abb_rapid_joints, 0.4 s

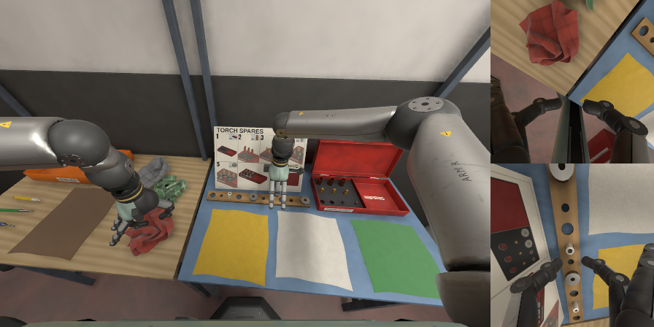R joints 100 20 -117 84 -70 17 -22, 556 -128 91, -10 0 -99, -99 8 10, 29, tips 0 -24 145, 23 103 129, 0 22 147, -23 102 129. L joints 132 58 -129 141 -74 12 -77, 362 275 193, 0 1 -100, 44 -90 -1, 28, tips 0 24 129, 23 -102 129, 0 -22 131, -23 -103 129. Torso joints 790. Base. Head 0 45. Camera 137 2 669, 70 0 -71, 0 -100 0
T_ROB_R: MoveAbsJ [100.3,20.2,-117.3,84.4,-69.7,17.0,-21.7], vmax, fine, tool0;
T_ROB_R: g_MoveTo 28.6;
T_ROB_R: Set_thumb [0.0,-24.1,145.3];
T_ROB_R: Set_index [23.0,102.7,129.2];
T_ROB_R: Set_middle [0.0,22.2,146.5];
T_ROB_R: Set_ring [-23.0,102.4,129.3];
T_ROB_L: MoveAbsJ [132.1,58.2,-128.6,140.6,-73.7,12.0,-77.0], vmax, fine, tool0;
T_ROB_L: g_MoveTo 28.2;
T_ROB_L: Set_thumb [0.0,24.0,128.7];
T_ROB_L: Set_index [23.0,-102.3,129.4];
T_ROB_L: Set_middle [0.0,-21.9,131.0];
T_ROB_L: Set_ring [-23.0,-102.8,129.0];
Set_torso [789.8];
Set_base [0.0,0.0,0.0];
Set_head [0.0,45.0];

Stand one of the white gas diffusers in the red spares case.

T_ROB_R: MoveAbsJ [97.4,19.0,-118.0,82.5,-67.7,15.2,-22.2], vmax, fine, tool0;
T_ROB_R: g_MoveTo 28.7;
T_ROB_R: Set_thumb [0.0,-24.2,145.2];
T_ROB_R: Set_index [23.0,101.9,129.7];
T_ROB_R: Set_middle [0.0,22.4,146.5];
T_ROB_R: Set_ring [-23.0,102.6,129.6];
T_ROB_L: MoveAbsJ [132.2,58.3,-128.6,140.7,-73.7,12.0,-77.1], vmax, fine, tool0;
T_ROB_L: Set_thumb [0.0,24.6,129.5];
T_ROB_L: Set_index [23.0,-102.2,129.5];
T_ROB_L: Set_middle [0.0,-21.8,131.0];
T_ROB_L: Set_ring [-23.0,-103.0,129.4];
